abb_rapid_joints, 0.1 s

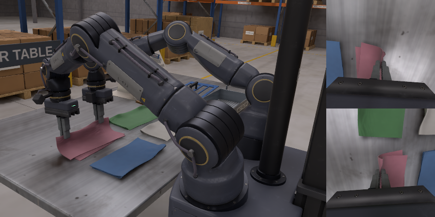R joints -11 68 12 49 -30 77 -64, 612 -45 58, -9 0 -100, -99 -4 9, 4. L joints -7 61 3 58 -22 71 -69, 604 125 57, -9 0 -100, 99 4 -9, 4. Torso joints 539. Base. Camera -159 743 491, 50 -80 -33, -84 -54 5
T_ROB_R: MoveAbsJ [-11.2,68.5,11.9,49.0,-29.5,76.6,-64.2], vmax, fine, tool0;
T_ROB_R: g_MoveTo 4.4;
T_ROB_L: MoveAbsJ [-7.3,61.1,2.8,58.0,-22.4,71.1,-68.5], vmax, fine, tool0;
T_ROB_L: g_MoveTo 4.5;
Set_torso [539.5];
Set_base [0.0,0.0,0.0];

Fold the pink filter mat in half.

T_ROB_R: MoveAbsJ [-11.1,71.2,11.8,44.8,-29.4,78.1,-65.5], vmax, fine, tool0;
T_ROB_R: g_MoveTo 0.0;
T_ROB_L: MoveAbsJ [-6.9,63.5,2.9,54.7,-22.3,72.1,-69.4], vmax, fine, tool0;
T_ROB_L: g_MoveTo 0.0;
Set_base [0.0,-0.1,0.0];
